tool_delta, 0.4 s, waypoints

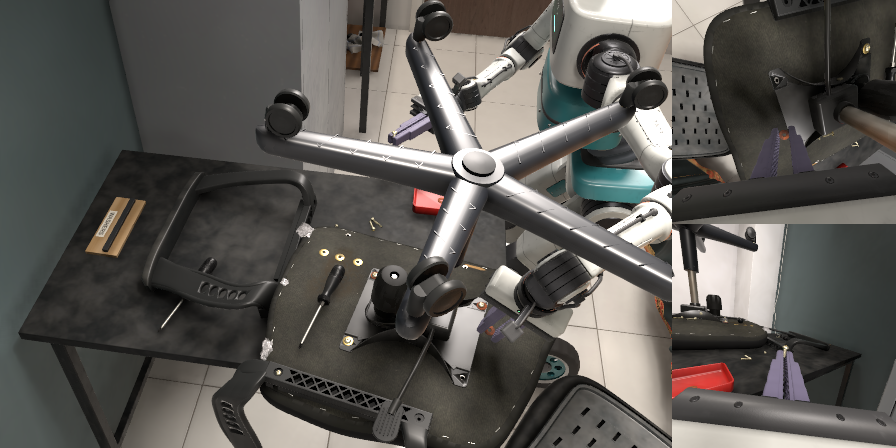R 157 1017 1275, -74 0 -67, -67 0 74, 4. L 285 979 707, -17 93 32, -84 -30 45, 18. Base. Camera 1845, 1 72 70, 100 -2 0

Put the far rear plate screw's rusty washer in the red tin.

R500500500500500500496 L344527533485486549495 B500500500
